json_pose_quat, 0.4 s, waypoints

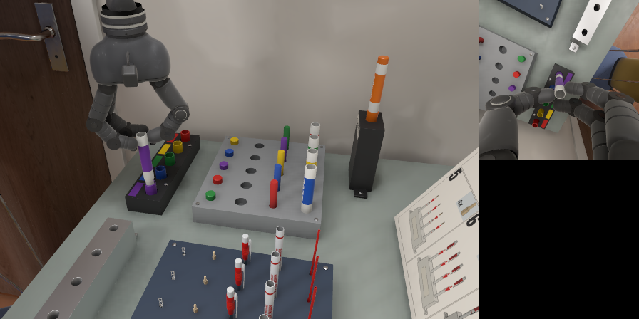R 519 -34 92, 0 0 -100, -100 -9 0, 4, tips 0 -17 160, 15 18 161, -15 1 156. Camera 633 -598 418, 6 83 -55, 100 -8 -1
{"arm": {"position": [0.519, -0.034, 0.092], "rotation": [0.001, -0.737, 0.675, 0.002], "gripper": 0.004, "thumb": [0.000, -0.017, 0.160], "index": [0.015, 0.018, 0.161], "middle": [-0.015, 0.001, 0.156]}}

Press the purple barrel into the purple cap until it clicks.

{"arm": {"position": [0.507, -0.041, 0.122], "gripper": 0.027, "thumb": [0.000, -0.026, 0.159], "index": [0.015, 0.025, 0.160], "middle": [-0.015, 0.021, 0.159]}}
